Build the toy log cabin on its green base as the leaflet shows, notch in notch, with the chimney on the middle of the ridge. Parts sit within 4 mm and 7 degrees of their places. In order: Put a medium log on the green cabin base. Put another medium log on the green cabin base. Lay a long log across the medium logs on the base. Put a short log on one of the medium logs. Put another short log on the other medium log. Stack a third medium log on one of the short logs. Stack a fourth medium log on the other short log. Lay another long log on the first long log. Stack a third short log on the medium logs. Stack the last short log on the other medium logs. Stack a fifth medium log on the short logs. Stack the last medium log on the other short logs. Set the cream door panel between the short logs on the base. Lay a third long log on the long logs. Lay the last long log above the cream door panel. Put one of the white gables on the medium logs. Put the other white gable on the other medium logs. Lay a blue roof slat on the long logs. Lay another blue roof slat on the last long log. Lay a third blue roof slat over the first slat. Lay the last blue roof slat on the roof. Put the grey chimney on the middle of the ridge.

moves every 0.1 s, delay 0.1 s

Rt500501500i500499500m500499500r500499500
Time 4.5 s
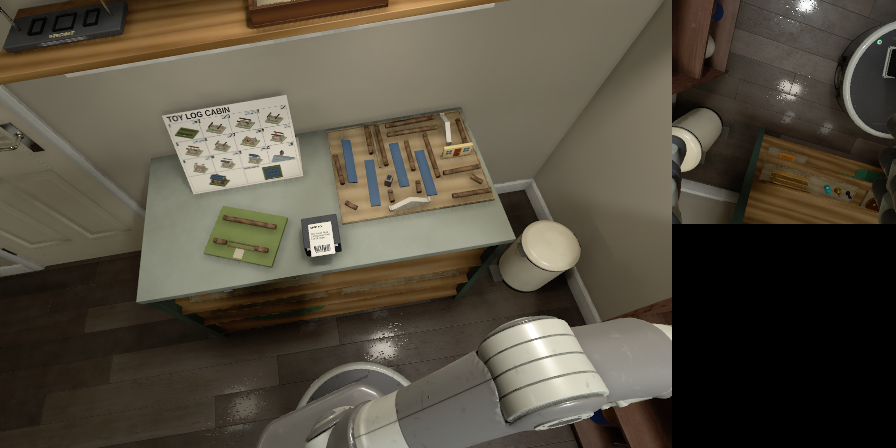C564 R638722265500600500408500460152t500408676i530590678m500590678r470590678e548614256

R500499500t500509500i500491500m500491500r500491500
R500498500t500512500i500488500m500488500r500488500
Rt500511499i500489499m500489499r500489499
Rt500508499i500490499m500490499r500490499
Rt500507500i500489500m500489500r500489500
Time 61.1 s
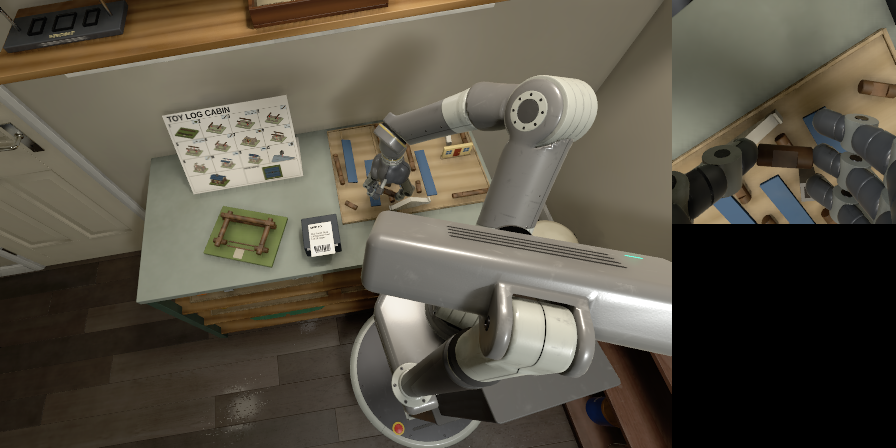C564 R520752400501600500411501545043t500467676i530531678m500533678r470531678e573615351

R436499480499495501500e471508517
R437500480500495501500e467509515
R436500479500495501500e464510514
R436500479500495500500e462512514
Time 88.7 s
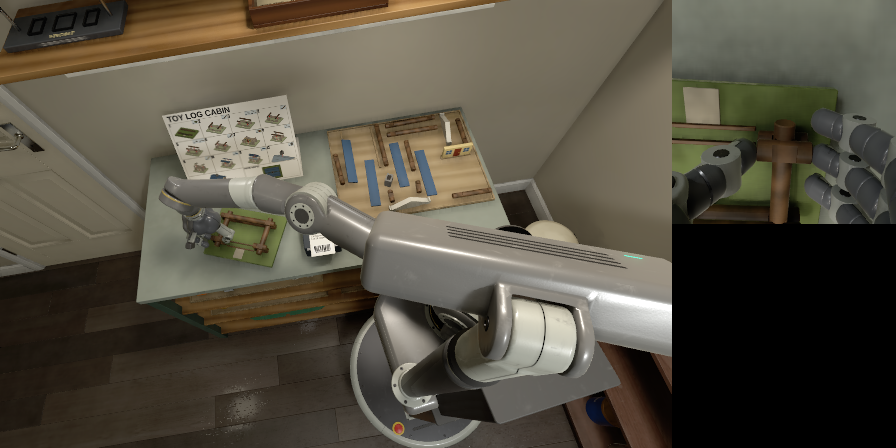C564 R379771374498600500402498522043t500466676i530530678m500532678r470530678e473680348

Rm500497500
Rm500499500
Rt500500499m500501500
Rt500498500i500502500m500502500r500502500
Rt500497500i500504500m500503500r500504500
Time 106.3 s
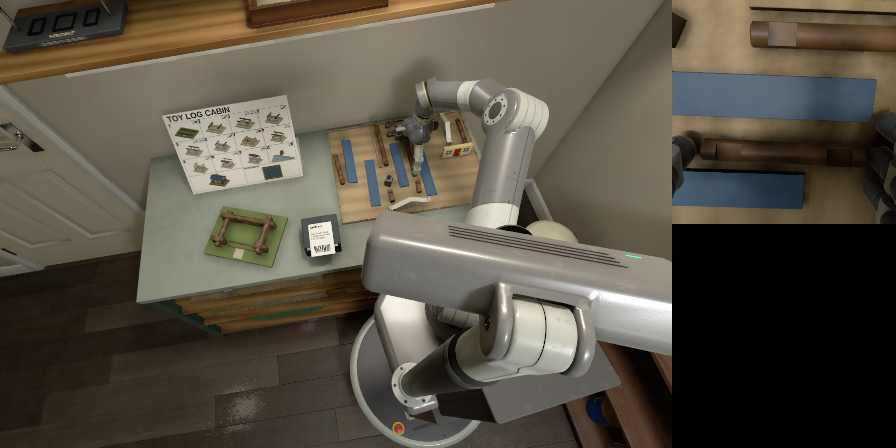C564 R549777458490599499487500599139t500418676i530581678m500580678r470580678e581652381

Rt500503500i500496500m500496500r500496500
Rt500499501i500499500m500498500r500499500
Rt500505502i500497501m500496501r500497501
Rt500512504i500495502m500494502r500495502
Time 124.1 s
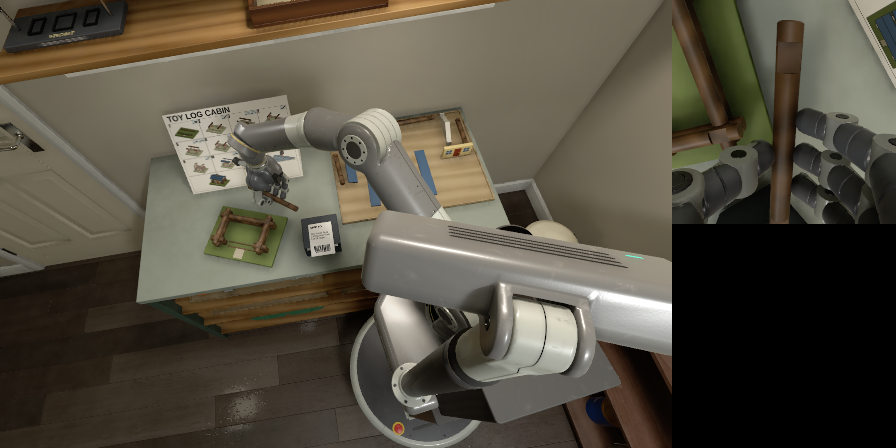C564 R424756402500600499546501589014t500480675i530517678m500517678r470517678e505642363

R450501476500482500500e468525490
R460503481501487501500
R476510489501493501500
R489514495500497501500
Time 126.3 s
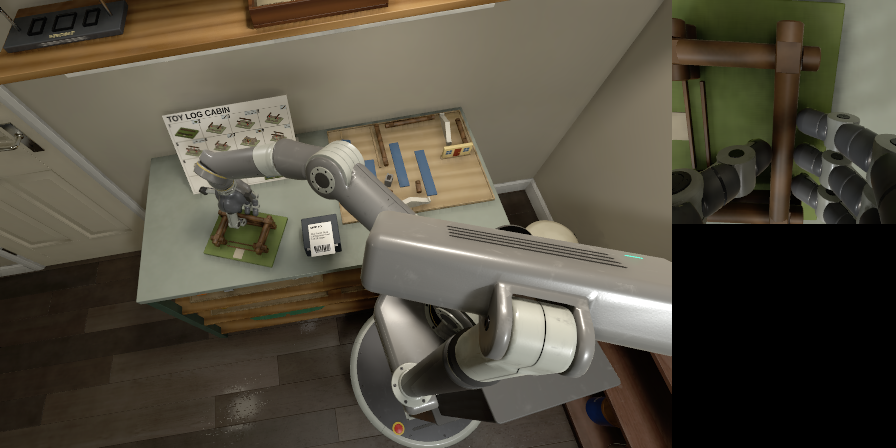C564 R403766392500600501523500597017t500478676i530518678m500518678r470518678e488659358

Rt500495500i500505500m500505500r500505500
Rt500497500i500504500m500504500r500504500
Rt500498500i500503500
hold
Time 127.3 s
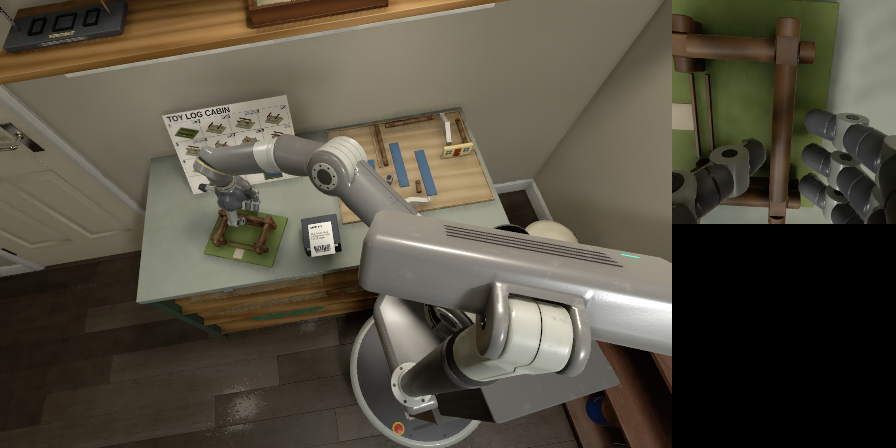C564 R405760392500600500522500598029t500473676i530525678m500525678r470525678e491654358

R563490506499496500500e548461510
R565496505499495500500e547466507
R565499504499494499500e545471504
R566499505498494499500
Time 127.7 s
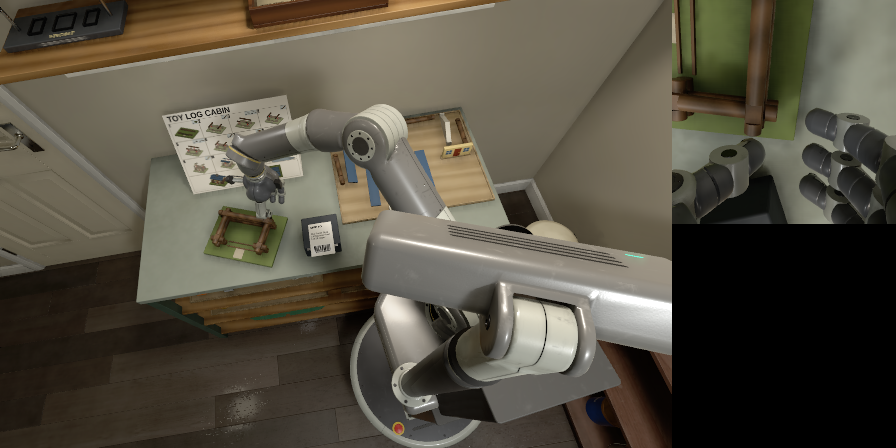C564 R430755394499600500515500599029t500472676i530525678m500525678r470525678e511636362

R566499506498493499500
R565500506498493499500
R565500505498493499500
R565500505499493500500e541485495
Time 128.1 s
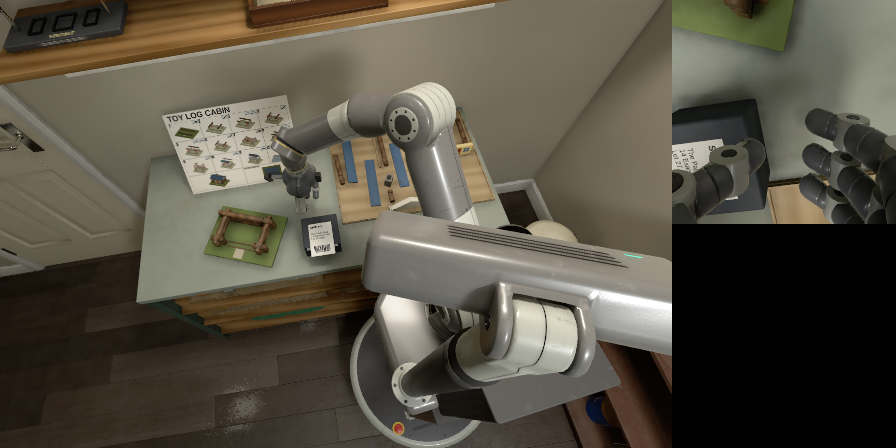C564 R460755397499600498505502600029t500472676i530525678m500525678r470525678e530626362

R565500505499493500500e541487494
R565500505498493499500e537488493
R564500505498494499500e535490491
R565500506499494499500e534491490
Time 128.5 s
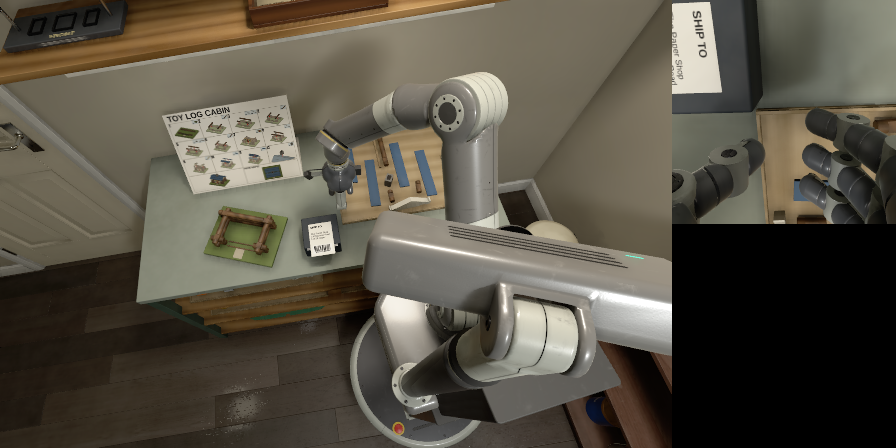C564 R489755400499600497493503600029t500472676i530525678m500525678r470525678e548619359

R565500505499494499500e533492489
R564500505499494499500
R563502505499495499500
R561504505499495499500
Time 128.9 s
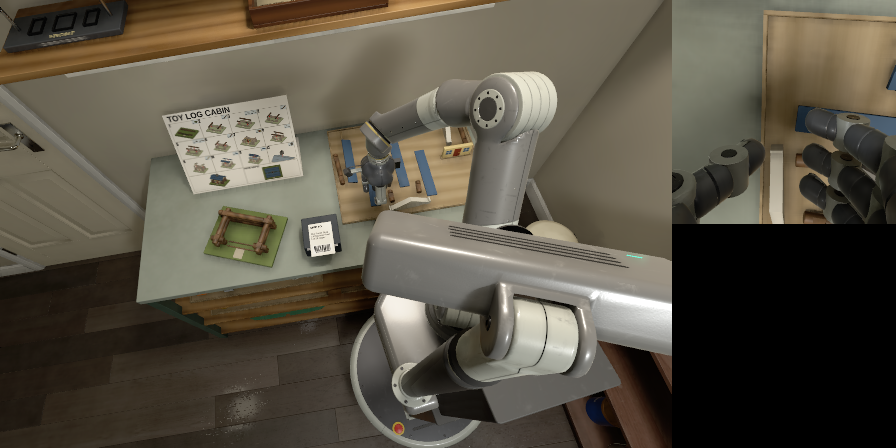C564 R514755402500600496485504599029t500472676i530525678m500525678r470525678e563615354

R555508505499496499500
R544512504499497499500
R526517502
R510519500e508510511
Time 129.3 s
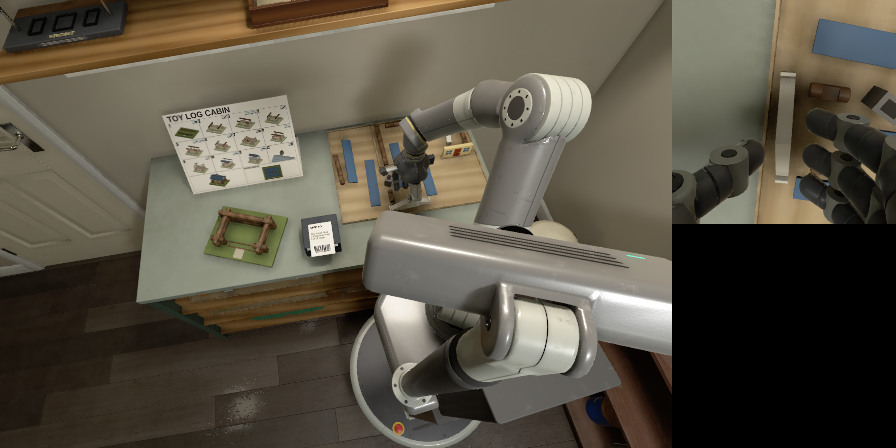C564 R542758405501600494478506597029t500472676i530525678m500525678r470525678e574615352

R502512500e504507508
Re500502502
hold
hold
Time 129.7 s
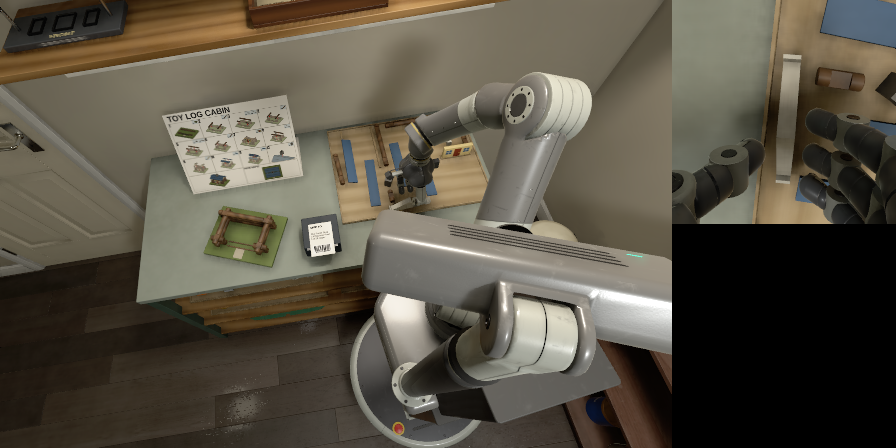C564 R545764405501600494477506597029t500472676i530525678m500525678r470525678e576619355

R498507499
R496514499
R496517499
R498517500
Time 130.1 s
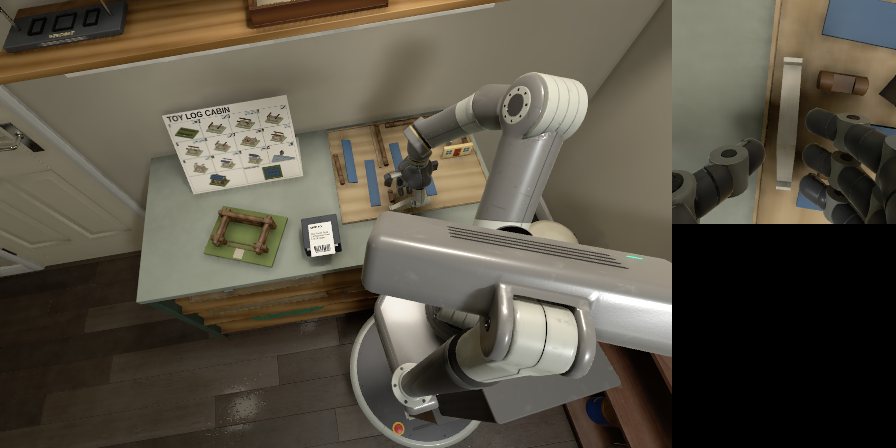C564 R544766405502600494478506597029t500472676i530525678m500525678r470525678e575620357

R500517500
R500514500
R500508500
hold
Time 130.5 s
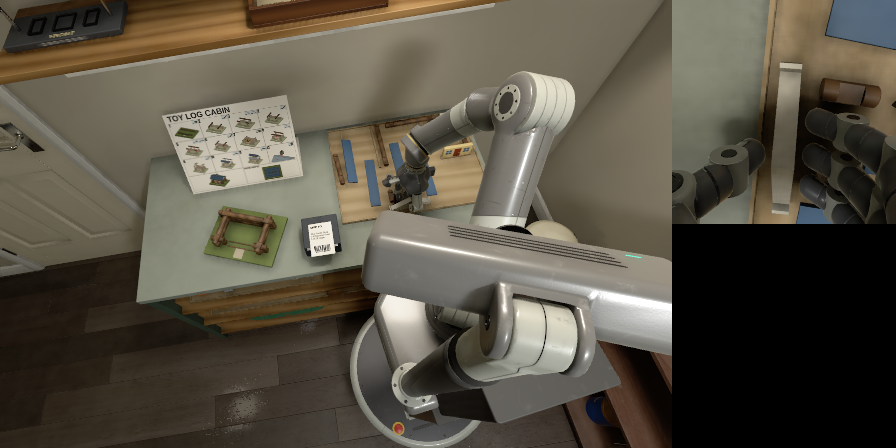C564 R544774405502600494478506597029t500472676i530525678m500525678r470525678e574624362

R500500499
Rt500505500i500496500m500496500r500496500
Rt500511500i500489500m500489500r500489500
Rt500505499i500498500m500498500r500498500
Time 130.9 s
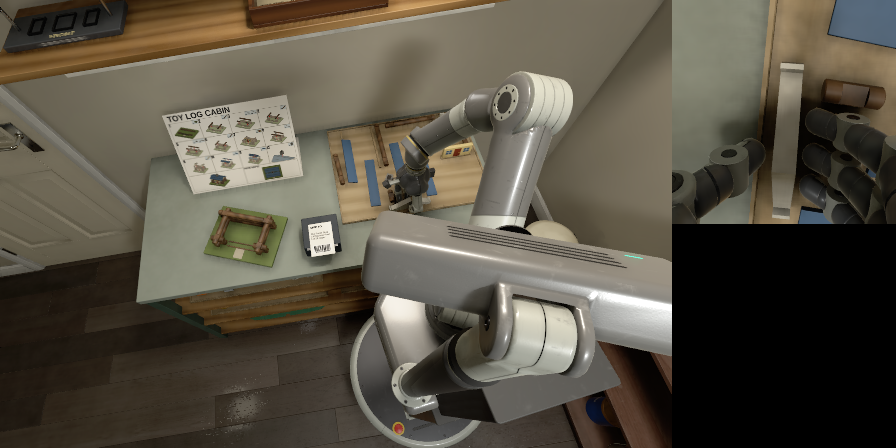C564 R544775405502600494478506597028t500473676i530525678m500525678r470525678e574624363

Rt500503500i500498500m500498500r500498500
Rt500502500i500499500m500499500r500499500
Rt500508498i500494499m500494499r500495499
Rt500514495i500491498m500491498r500492498
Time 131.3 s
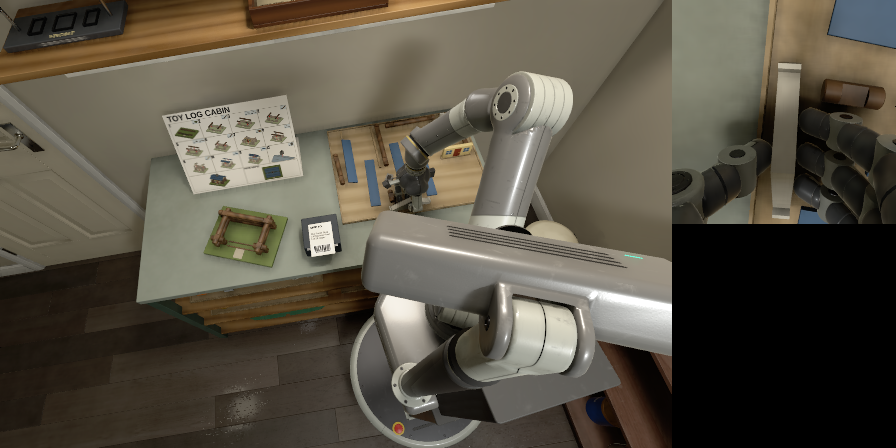C564 R544775405502600494477506597018t500479676i530520678m500520678r470520678e574624363

Rt500501500i500499500m500499500r500499500
Rt500506498i500497499m500497499r500497499
Rt500512495i500493498m500493498r500493498
Rt500517493i500491497m500491497r500491497
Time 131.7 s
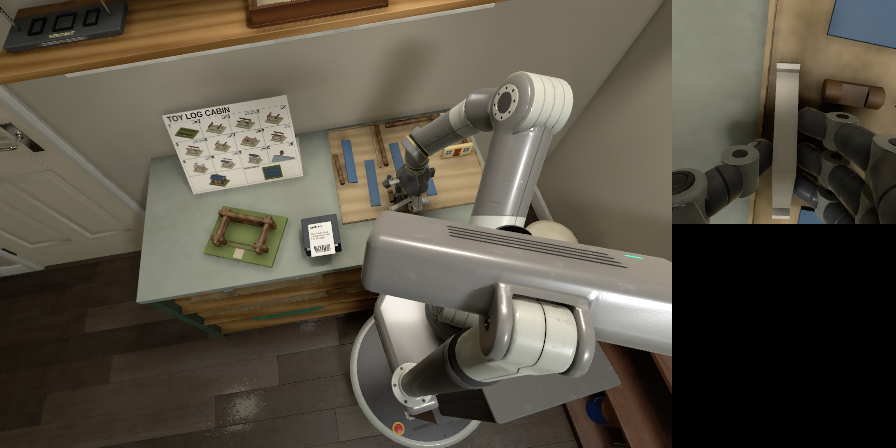C564 R544775405502600494477506597014t500481676i530518678m500518678r470518678e574624363

hold
hold
R506485502t500515494
R516472504501501500500
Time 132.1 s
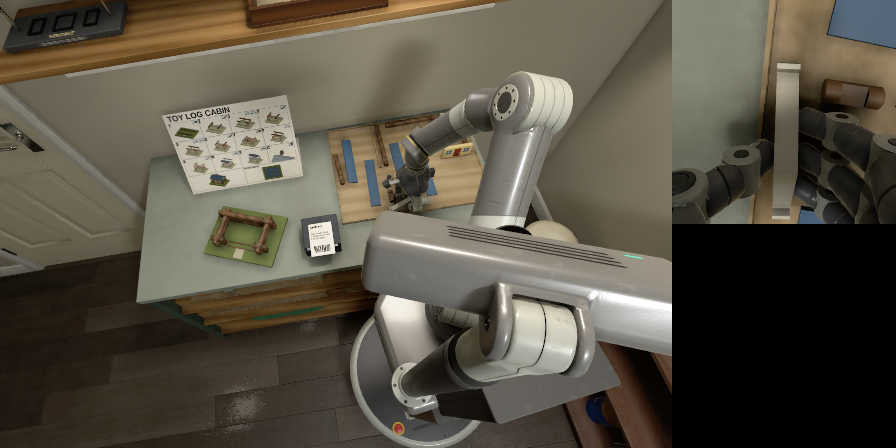C564 R544775405502600494477506597012t500482675i530517678m500517678r470518678e574624363

R537474508502501501500t500514494
R556485514503500501500
R565494517503500501500
R565499516503500501500e534507489
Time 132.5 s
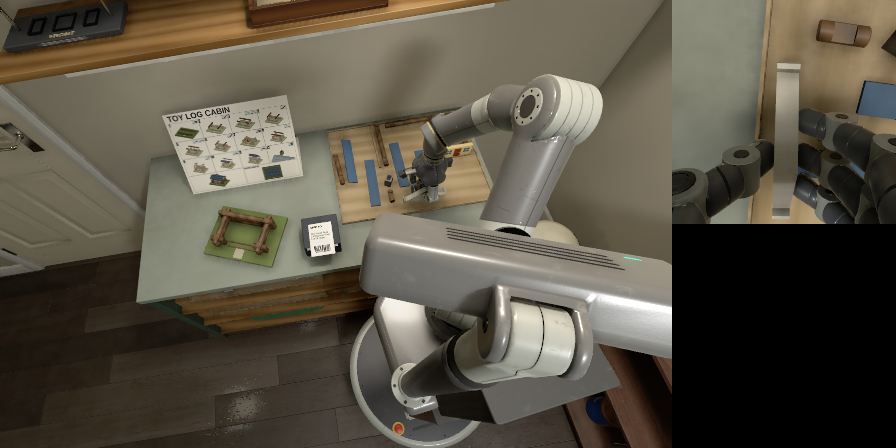C564 R559765409501600498478502597012t500482675i530517678m500517678r470518678e582619353

R558502514503499500500e532509492
R549505512503500500500
R532510509
R517513505
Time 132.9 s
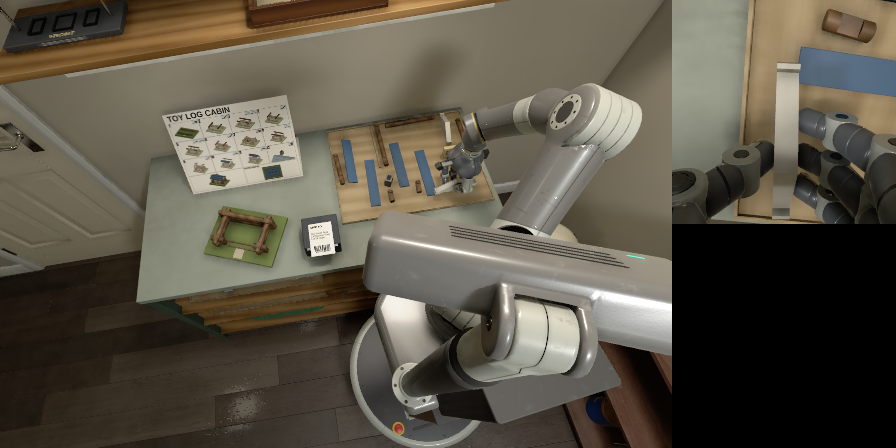C564 R584766416499600502477498597012t500482675i530517678m500517678r470518678e596623350

R506509502
hold
hold
hold
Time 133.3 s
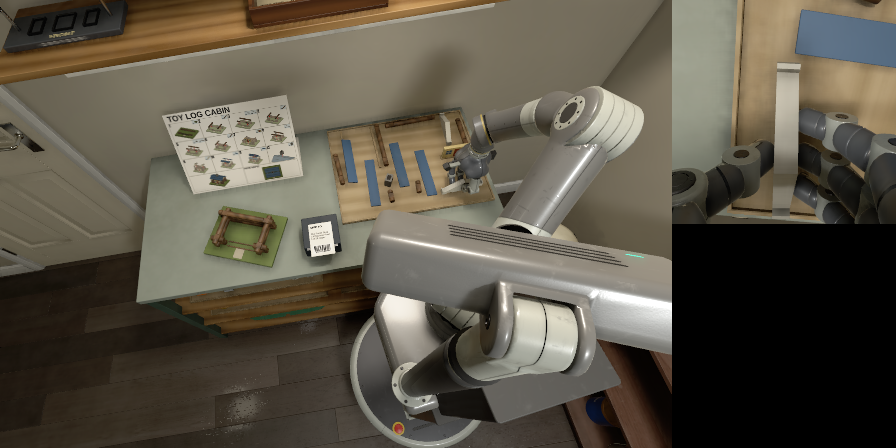C564 R589769418499600502478498597012t500482675i530517678m500517678r470518678e598626352

hold
R501509498501500500500
R501517496502501500500
R500514497
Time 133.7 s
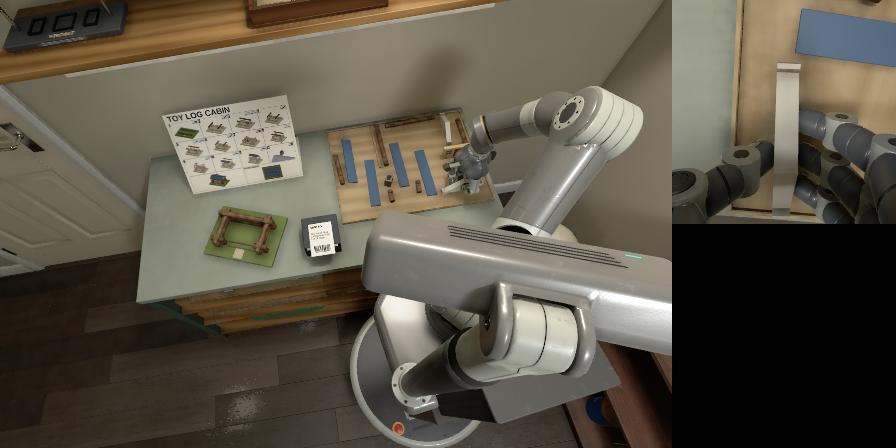C564 R589770418500600503478497597012t500482675i530517678m500517678r470518678e598626352

R500506500
hold
hold
R500500500
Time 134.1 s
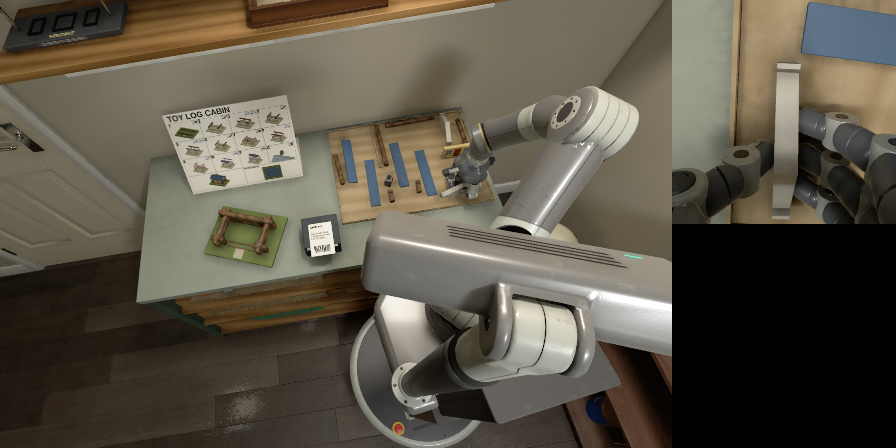C564 R589775417500600504479496598012t500482675i530517678m500517678r470518678e599628354

hold
R500500500500501501500t500510496i500494498m500493498r500494498
Rt500503499i500498499m500498499r500498499
R500500500500500500500t500499500i500501500m500501500r500501500
Rt500498500i500502500m500502500r500502500
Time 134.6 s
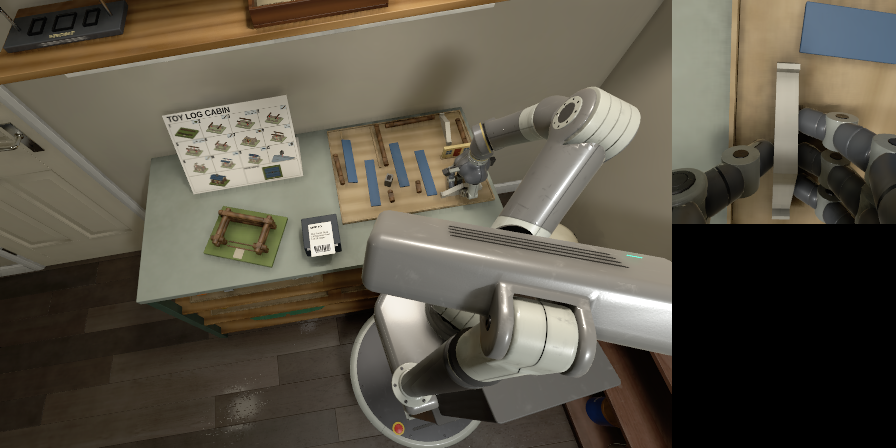C564 R589775417499600504480496598013t500481675i530518678m500518678r470518678e599628354

Rt500497500i500503500m500503500r500503500
Rt500496500i500504500m500504500r500504500
Rt500492500i500507500m500507500r500507500
hold
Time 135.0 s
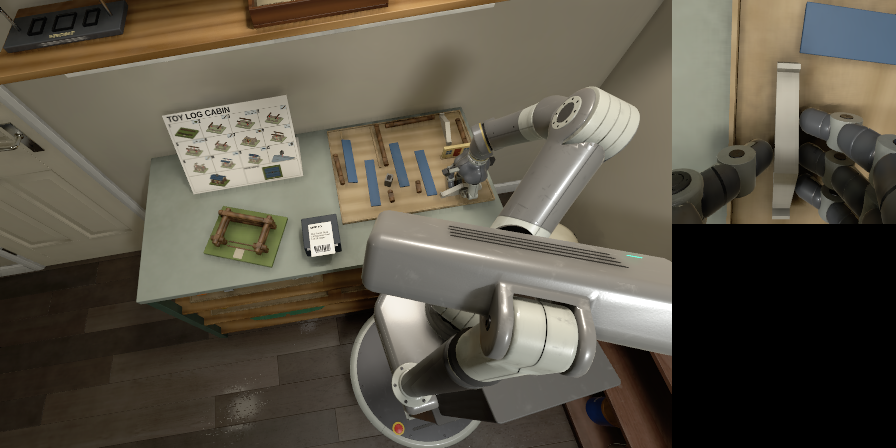C564 R589775417499600504479496598020t500478676i530521678m500522678r470522678e599628354

hold
Rt500497500
R500498500
R500490500
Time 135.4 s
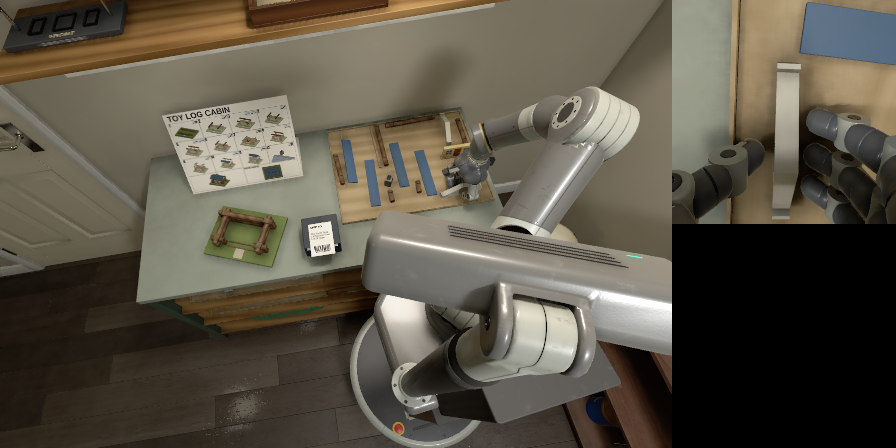C564 R589775417499600504479496598031t500472676i530526678m500526678r470526678e599628354

R500482499
R500478499
R500479500
R500487501
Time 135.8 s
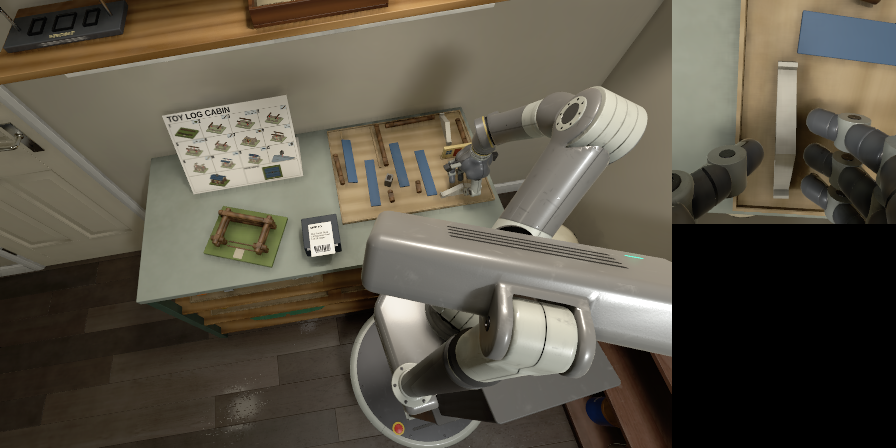C564 R589767417499600504479496598032t500471676i530526678m500526678r470527678e598624350

hold
hold
hold
R492490496t500503500i500497500m500497500r500497500
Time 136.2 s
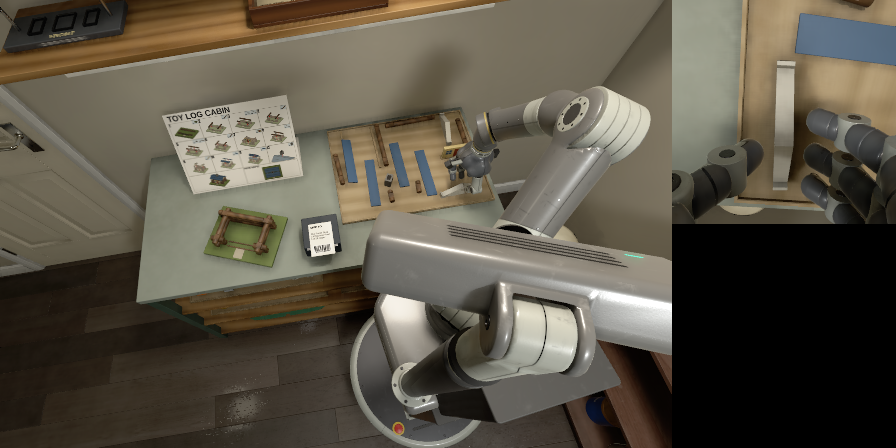C564 R589765417499600504479496598032t500471676i530526678m500526678r470527678e597622348

R482482491t500504499i500497499m500497499r500498499
R466484482499502500500t500503500i500498500m500497500r500497500e482484489
R452492476498502500500t500504499i500497499m500497499r500497499e476484493
R447497474498502499500t500500501i500499500m500499500r500499500e472486497
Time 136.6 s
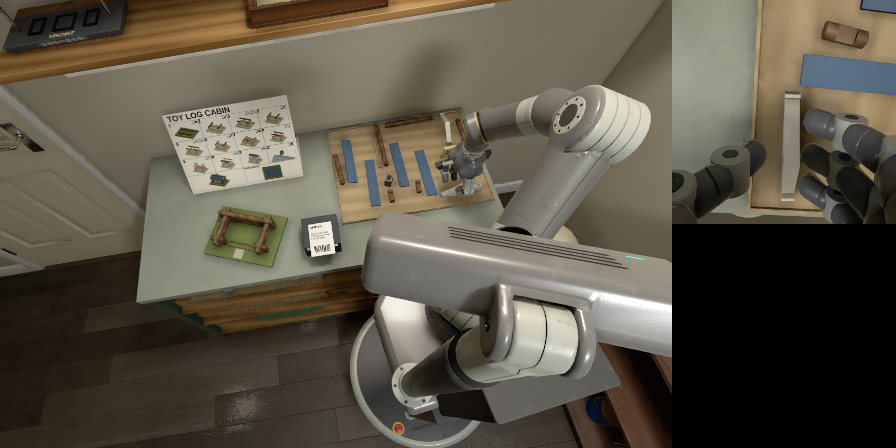C564 R581759412499600504481496598027t500474675i530524678m500524678r470524678e592617344

R447500474498502499500
R454502476498502500500
R463504481m500501500
R477510488498501501500
